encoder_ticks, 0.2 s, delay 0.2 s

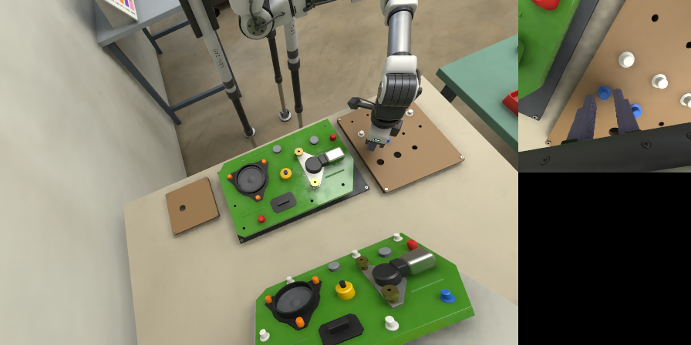R joints -72 98 94 106 83 84 103, 702 153 29, 0 -1 -100, -69 73 0, 25. Torso joints 628. Base. Camera 964 -179 705, -44 -2 -90, 37 91 -20
1234,3158,3113,3258,2996,3007,3215,25,628,0,0,2048

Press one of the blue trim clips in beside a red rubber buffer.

1236,3149,3126,3257,3009,2997,3213,0,628,0,0,2048
